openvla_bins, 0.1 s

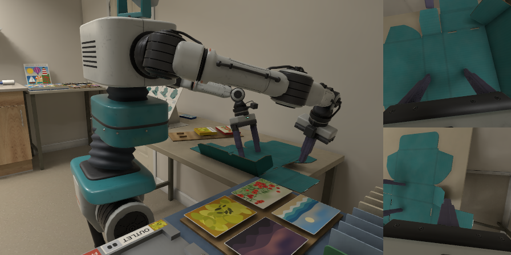R 425 119 1006, -8 83 56, 62 48 -62, 0. L 258 109 1165, 21 98 -1, -75 15 -64, 107. Base. Camera 415, 2 -97 -26

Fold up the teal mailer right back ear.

124 124 131 129 127 128 1 128 128 128 128 128 128 215 128 128 128
